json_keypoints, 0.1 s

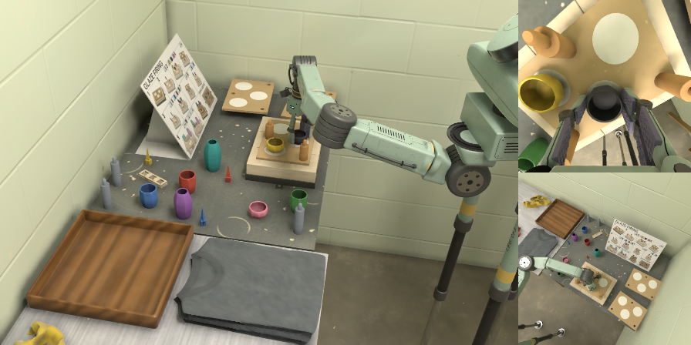R 593 -431 99, 0 0 -100, -77 -64 0, 56. Base. Camera 891 1222 1158, -8 -80 -59, -100 8 3
{"arm": {"points": [592.3, -430.0, 219.1, 621.7, -406.3, 99.1, 563.7, -454.8, 99.1]}, "base": [0.0, 0.0, 0.000]}

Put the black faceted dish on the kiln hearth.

{"arm": {"points": [592.6, -430.9, 218.3, 629.8, -399.3, 98.5, 555.5, -461.5, 98.2]}}
